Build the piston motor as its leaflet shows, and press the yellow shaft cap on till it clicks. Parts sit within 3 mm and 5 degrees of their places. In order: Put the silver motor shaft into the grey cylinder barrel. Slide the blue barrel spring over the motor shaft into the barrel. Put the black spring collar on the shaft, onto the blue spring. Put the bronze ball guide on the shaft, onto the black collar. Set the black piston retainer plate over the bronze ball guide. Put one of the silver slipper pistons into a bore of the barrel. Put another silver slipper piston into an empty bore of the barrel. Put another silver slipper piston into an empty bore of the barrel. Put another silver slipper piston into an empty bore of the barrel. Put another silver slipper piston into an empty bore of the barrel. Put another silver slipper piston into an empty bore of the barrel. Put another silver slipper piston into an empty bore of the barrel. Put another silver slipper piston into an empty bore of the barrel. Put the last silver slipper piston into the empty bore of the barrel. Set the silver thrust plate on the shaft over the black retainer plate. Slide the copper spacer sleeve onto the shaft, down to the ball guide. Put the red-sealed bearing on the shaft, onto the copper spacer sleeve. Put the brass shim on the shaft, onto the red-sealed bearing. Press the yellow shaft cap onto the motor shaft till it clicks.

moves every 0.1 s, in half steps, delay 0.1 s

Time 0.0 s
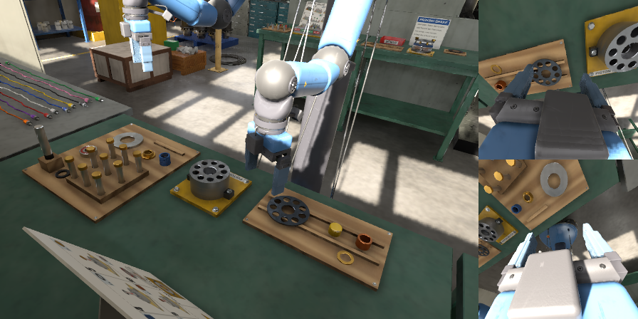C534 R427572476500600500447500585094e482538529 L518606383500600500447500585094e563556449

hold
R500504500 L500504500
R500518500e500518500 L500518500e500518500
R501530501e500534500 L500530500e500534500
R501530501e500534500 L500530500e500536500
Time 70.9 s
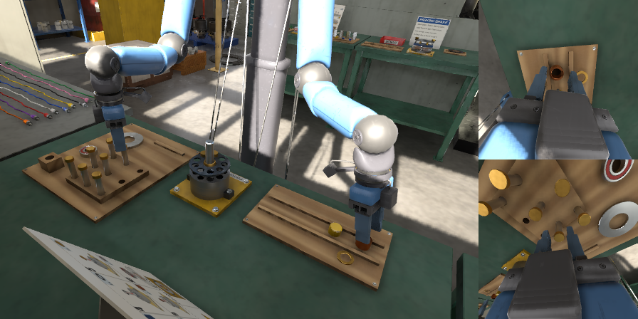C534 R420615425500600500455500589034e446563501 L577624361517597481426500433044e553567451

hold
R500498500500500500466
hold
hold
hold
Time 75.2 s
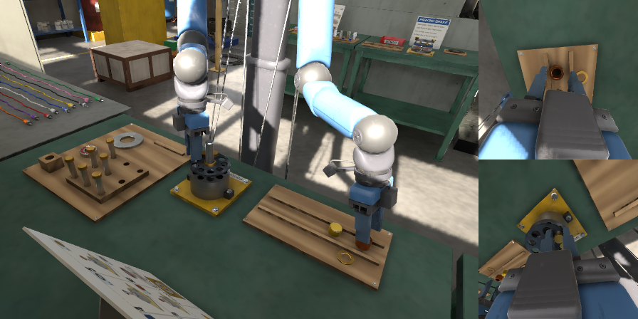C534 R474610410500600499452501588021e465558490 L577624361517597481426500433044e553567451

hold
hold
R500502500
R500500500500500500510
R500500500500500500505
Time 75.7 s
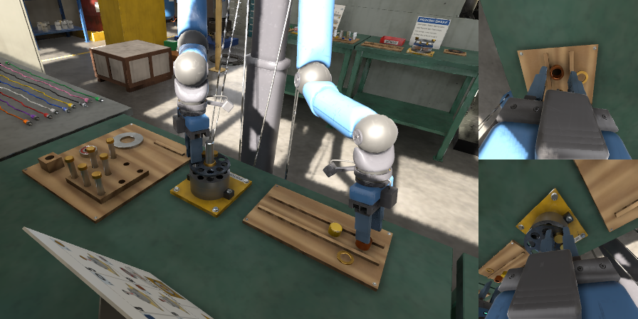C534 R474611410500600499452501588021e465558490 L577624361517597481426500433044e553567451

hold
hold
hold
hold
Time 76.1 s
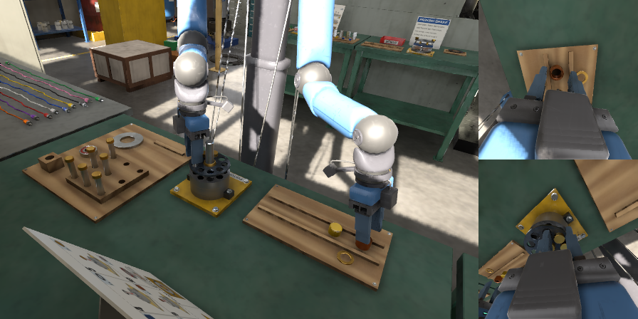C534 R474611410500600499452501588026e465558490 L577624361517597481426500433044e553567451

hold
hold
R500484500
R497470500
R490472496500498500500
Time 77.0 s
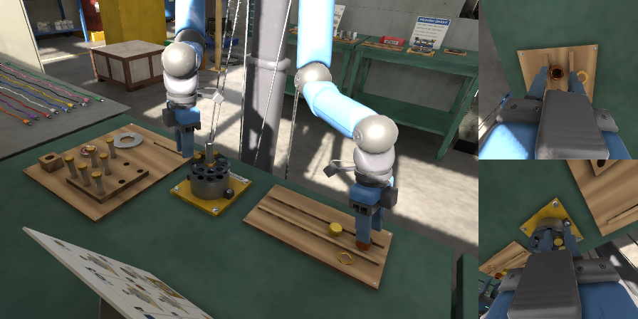C534 R467607408500600499446501584026e463557488 L577624361517597481426500433044e553567451

R403506467497476503508
R400504464497476503500
R400504464497476503500
R398502465499476504500 L500500500
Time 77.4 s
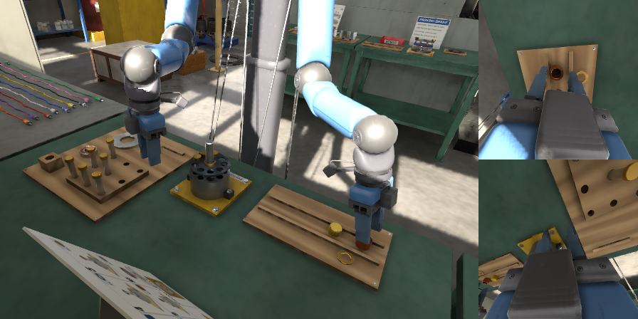C534 R446608401498600497432501574034e455553483 L577624361517597481426500433044e553567451

R398502465499474504500
R403504467496472504500
R411504469496474504500
R434504477497484503500
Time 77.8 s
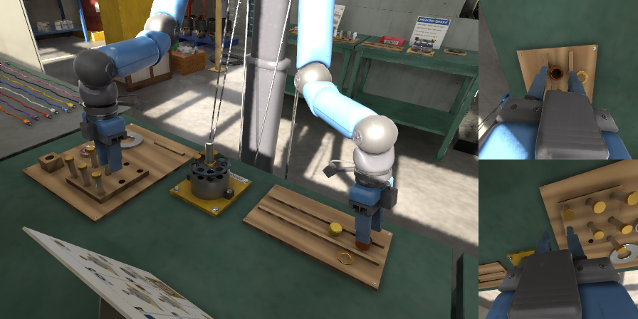C534 R424609393497600495419500558034e445545475 L577624360517597481426500433044e553567451

R458502486
R481502494
hold
hold
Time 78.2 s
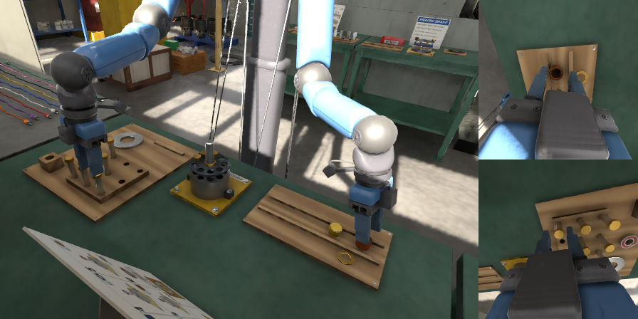C534 R415610391496600494416500555034e439539470 L577624360517597481426500433044e553567451

R501498501500500500500
hold
R500504500
R500514500
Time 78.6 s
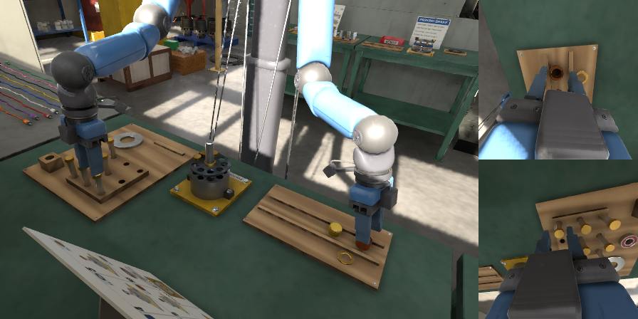C534 R416610391496600494416500555034e440539470 L577624361517597481426500433044e553567451

R500520500
R501522501
R501516501
hold
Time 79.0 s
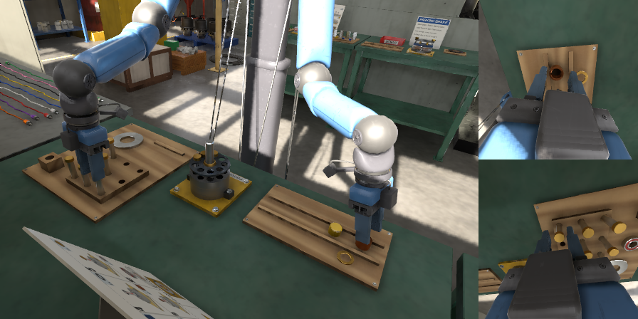C534 R416614391496600494416500555034e439538469 L577624360517597481426500433044e553567451

hold
R500500500500500500466
hold
hold
hold
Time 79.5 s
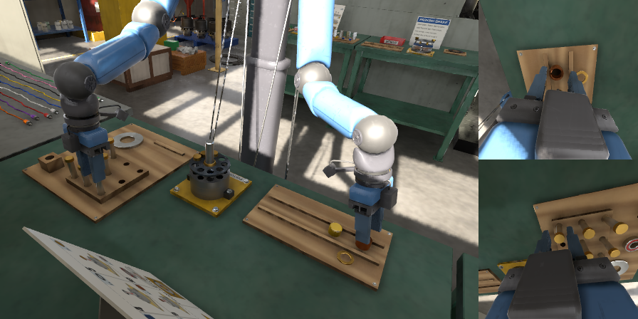C534 R416615391496600494416500555034e439537469 L577624361517597481426500433044e553567451

hold
hold
hold
hold
R499482501
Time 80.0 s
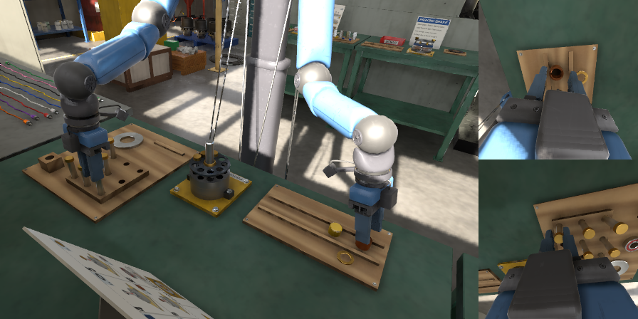C534 R416615391496600494416500555021e439537469 L577624361517597481426500433044e553567451

R499462501
R501436501
R509420503
R534424507
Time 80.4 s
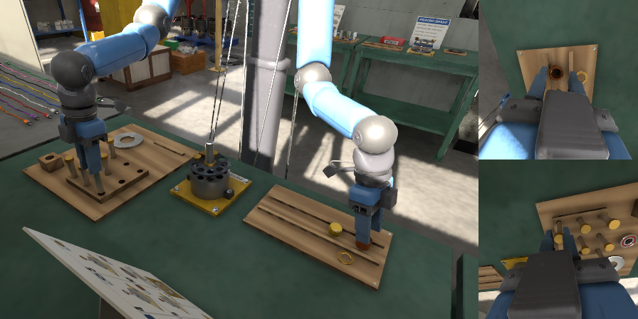C534 R416607391496600494416500555021e440540471 L577624360517597481426500433044e553567451

R563442515
R586462520500502500500
R601476523
R606484525
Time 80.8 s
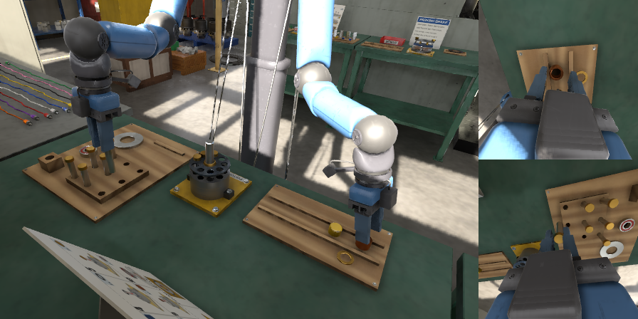C534 R428594393496600494417500555021e446545475 L577624361517597481426500433044e553567451

R606488525501502499500
R606490525
R607490523500502500500
R604490523500502500500
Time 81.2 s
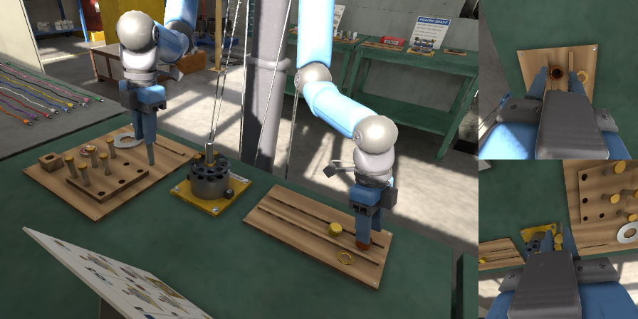C534 R451591398496600494417500556021e456551480 L577624361517597481426500433044e553567451

R597490522
R574494517
R549496512
R521498506
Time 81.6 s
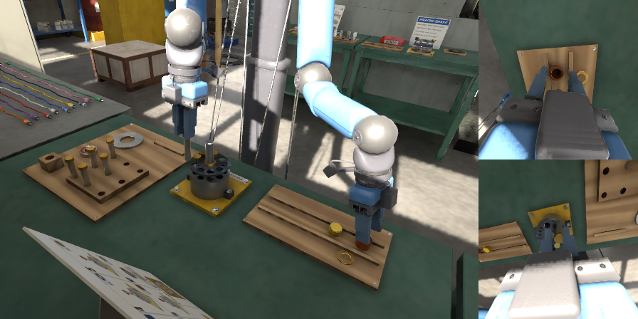C534 R472589402496600494418500557021e465553482 L577624361517597481426500433044e553567451

hold
hold
hold
R500510500
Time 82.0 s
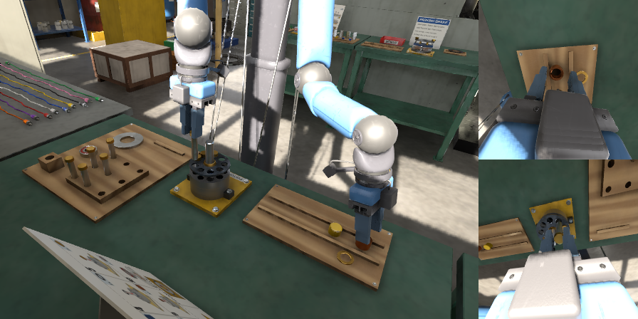C534 R474589403496600494418500557021e466553483 L577624361517597481426500433044e553567451

R503524500
R501530501
R500528500
R499528501
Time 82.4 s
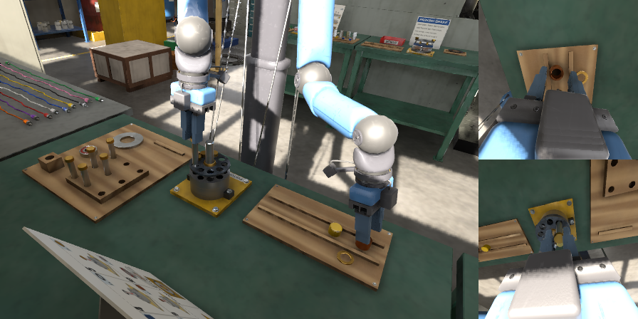C534 R475594403496600494418500557021e466554484 L577624361517597481426500433044e553567451

R499530501
R500528500
R500530500
R500540500
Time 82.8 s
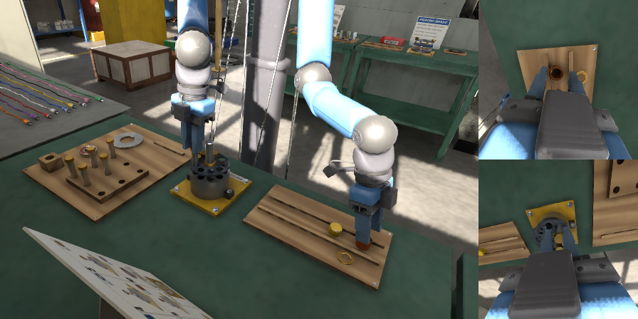C534 R474600403496600494418500557021e466554485 L577624361517597481426500433044e553567451

R500552503
R499548501
R499534501
R499518501
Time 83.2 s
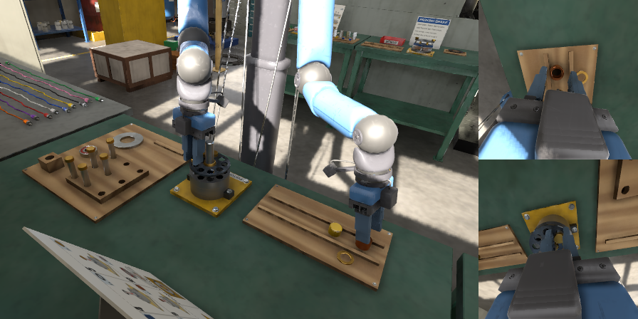C534 R475609403496600494418500557021e466555486 L577624361517597481426500433044e553567451

hold
hold
hold
R500500500500502500510
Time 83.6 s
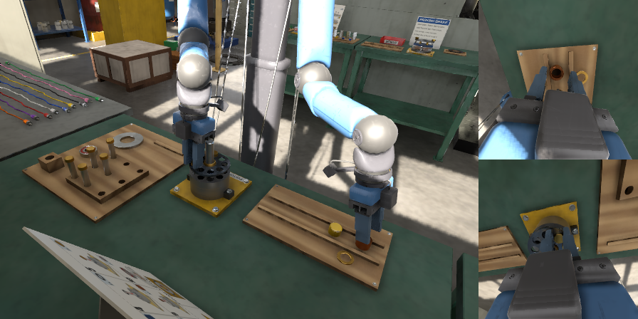C534 R475611403496600494418500557021e466555486 L577624361517597481426500433044e553567451

R500500500500502500505
R500500500500500500500
hold
hold
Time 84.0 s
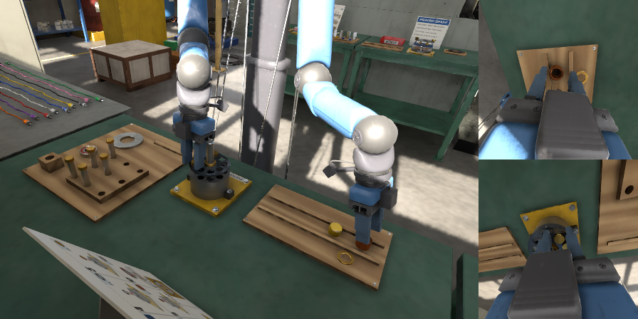C534 R474611403496600494418500557027e466555486 L577624360517597481426500433044e553567451

hold
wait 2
R500484500
R499470501
R486468503
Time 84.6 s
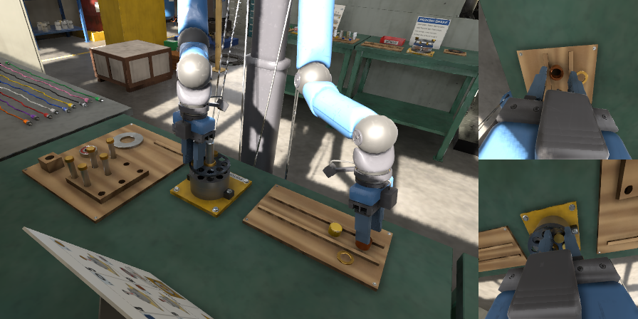C534 R475610403496600494418500558026e466555486 L577624361517597481426500433044e553567451

R470478505501504499500
R447494510501506499500
R423510515501508499508
R407514517504510498500
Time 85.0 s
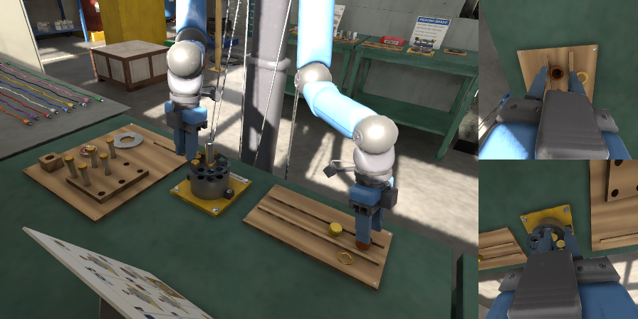C534 R468605404497600494420501559026e463556487 L577624361517597481426500433044e553567451

R402508518504510498500
R400506519503512497500
R399506518501512499500
R399506518503510500500
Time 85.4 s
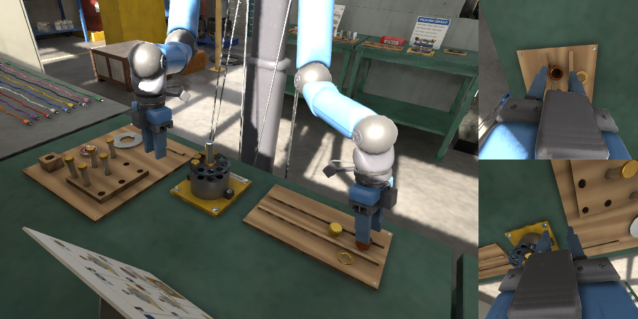C534 R447608409499600497425501566034e455558490 L577624360517597481426500433044e553567451

R400506519504510498500
R404506517504512498500
R411506516501514499500
R432506511
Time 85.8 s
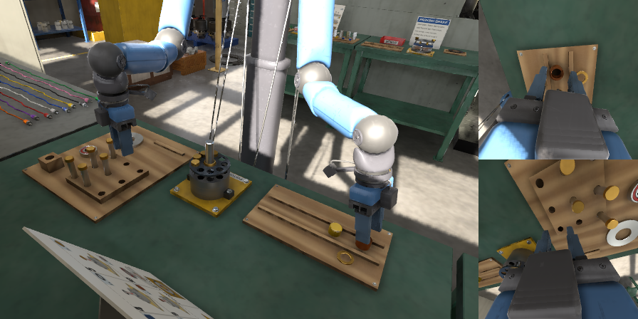C534 R425609413500600499430500572034e446557490 L577624361517597481426500433044e553567451

R458506507
R482502505501500501500
hold
hold
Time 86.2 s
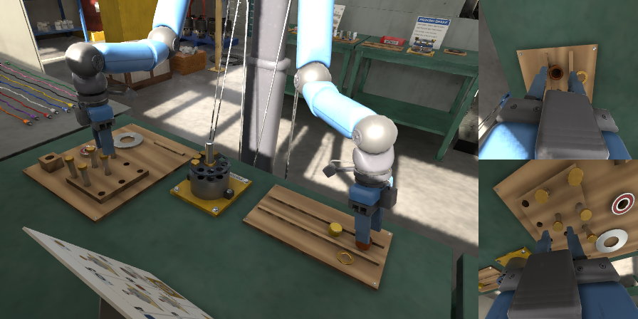C534 R415610415500600500433500574034e442557490 L576624361517597481426500433044e553567451

hold
R500508500
R500518500
R500522500
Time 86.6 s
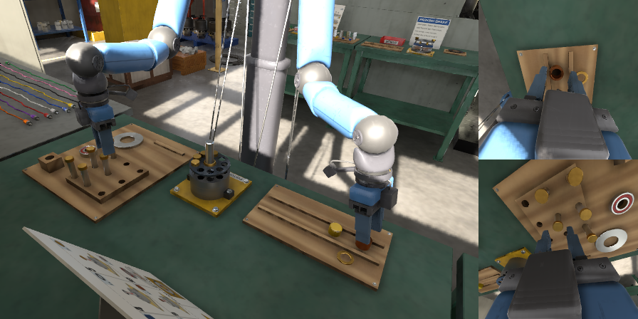C534 R415611415500600500433500574034e442556490 L577624361517597481426500433044e553567451

R500520500
R500510500
hold
hold
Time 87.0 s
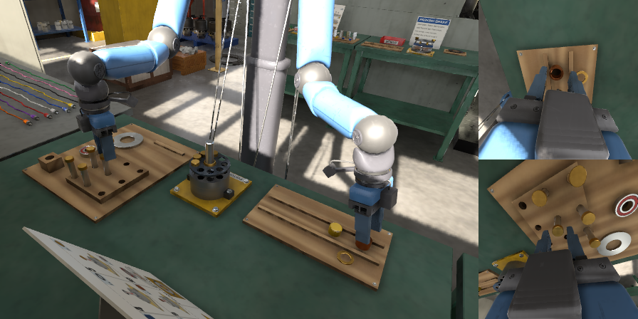C534 R415615415500600500433500574034e442557490 L577624361517597481426500433044e553567451

R499500501500500500466
hold
R500500500
hold
hold
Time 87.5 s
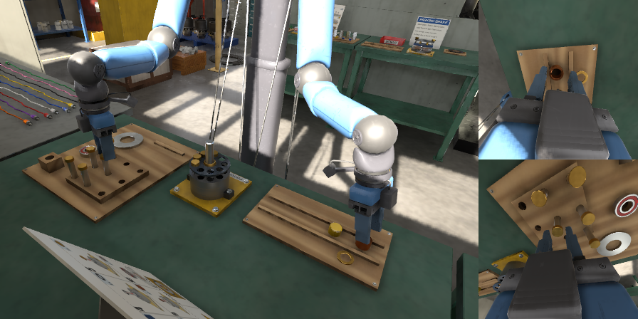C534 R415615415500600500433500574023e442557490 L577624361517597481426500433044e553567451

hold
hold
hold
R500482500
R500462500
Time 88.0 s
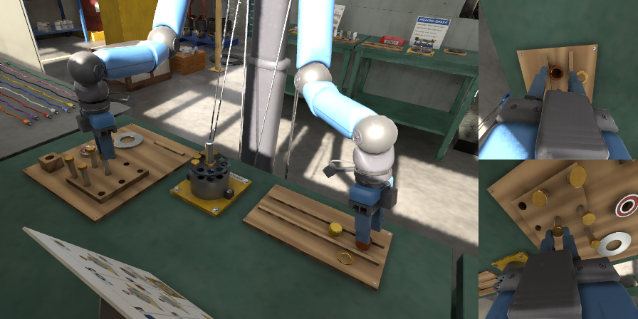C534 R415615415500600500433500574021e442556490 L577624361517597481426500433044e553567451

R501438501
R506420503
R526426505500504500500
R551444507500510500500
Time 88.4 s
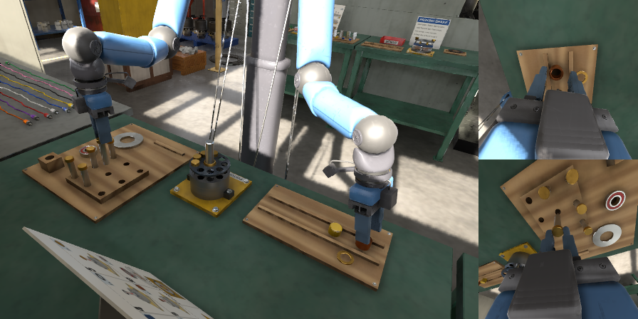C534 R416600415500600500434500575021e442556490 L577624361517597481426500433044e553567451

R577464512499520499500
R592474512496528499500
R604484512493530499500
R608486510490530499500
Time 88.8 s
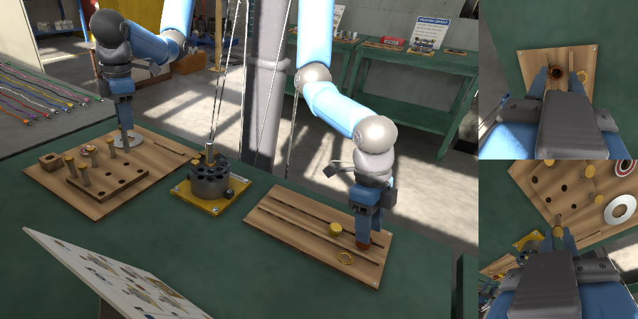C534 R433593417500600497447502585021e448559492 L577624360517597481426500433044e553567451

R606488509491530497500
R606488506491530495500
R608490505493528493500
R609488501496528493500
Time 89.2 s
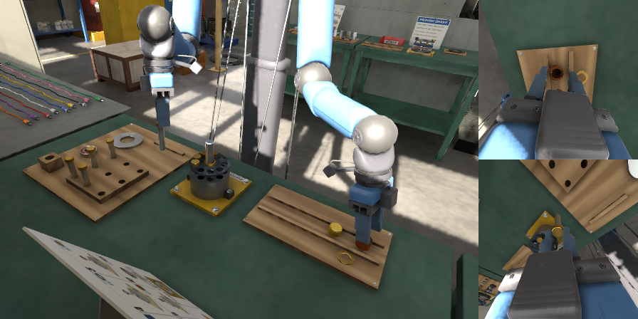C534 R457590418500600490467509594021e457562497 L577624361517597481426500433044e553567451

R609490498500530494500
R606492495503530494500
R603496489506528497500
R594500484510526498500
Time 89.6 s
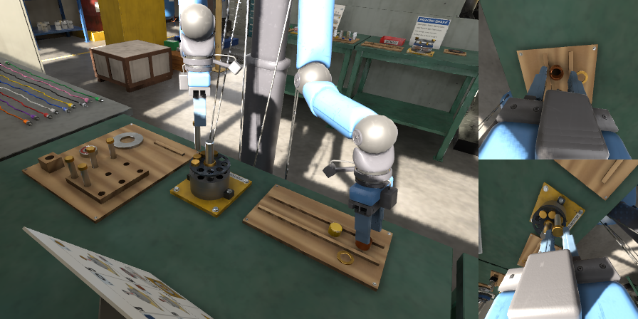C534 R481589417502600491489510599021e465561496 L577624361517597481426500433044e553567451

R570502483511520500500
R542502487510512501500
R518502492
hold
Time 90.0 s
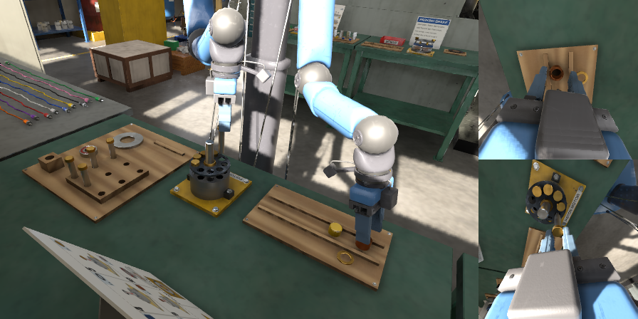C534 R494589414500600498502502600021e473556488 L577624360517597481426500433044e553567451

hold
hold
R500512500503500500500
R501524499504500501500
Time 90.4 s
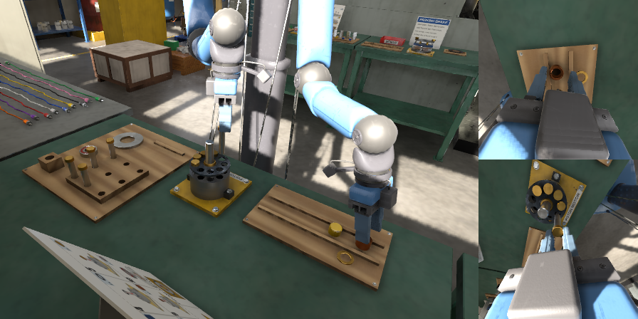C534 R494590414501600498502502600021e473556488 L577624361517597481426500433044e553567451

R500528497504500501500
R500528497
R500528500
R500528503
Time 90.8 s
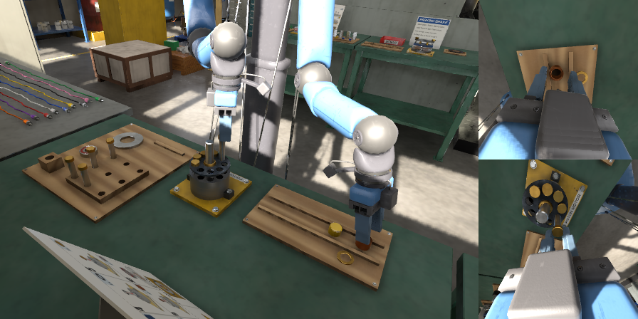C534 R494596413500600501502499600021e473555487 L577624360517597481426500433044e553567451

R500528503
R500530500
R500540500
R499554501
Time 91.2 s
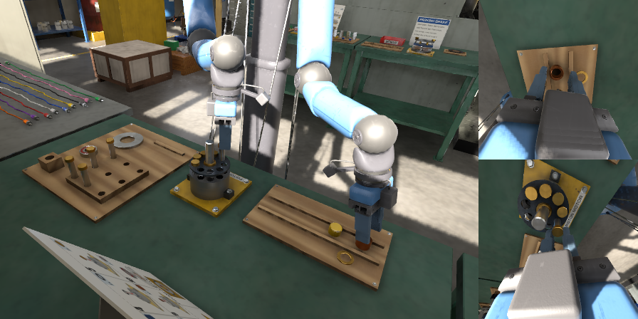C534 R494603413500600501502499600021e473556489 L577624361517597481426500433044e553567451

R499550501
R499536501
R499520501
hold
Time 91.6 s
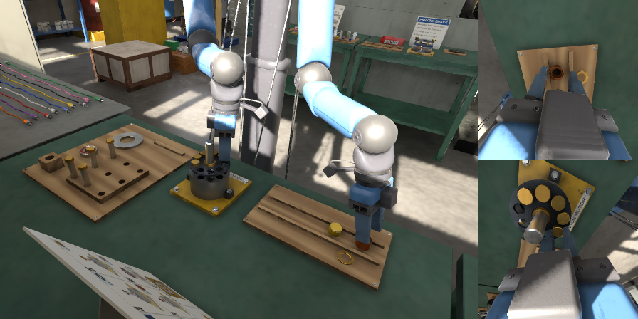C534 R494611413500600501502499600021e472557490 L577624361517597481426500433044e553567451

hold
R500502500
R500500500500500500510
R500500500500500500505
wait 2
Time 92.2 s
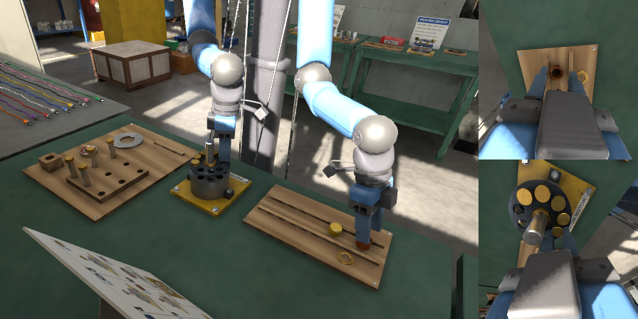C534 R494611413500600501502499600022e472557490 L577624361517597481426500433044e553567451

hold
hold
hold
hold
R499482501
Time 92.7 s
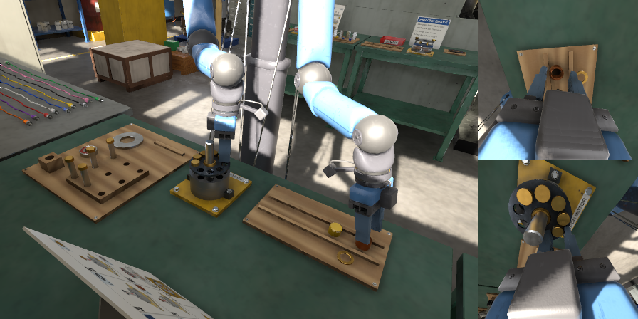C534 R494611413500600501502499600026e472557490 L577624361517597481426500433044e553567451

R499468504
R499470516
R494482533
R471496549
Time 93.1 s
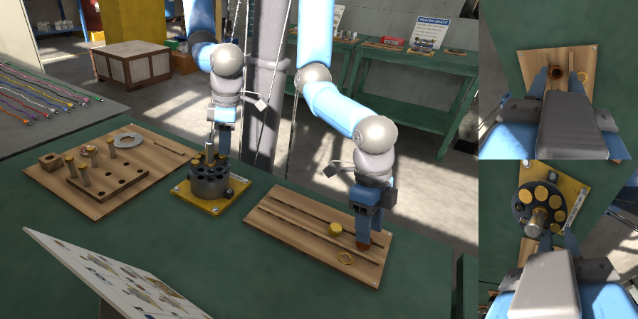C534 R494606416500600500502500600026e472558491 L577624360517597481426500433044e553567451

R440508559500502500508
R414512551
R401508539
R395504528
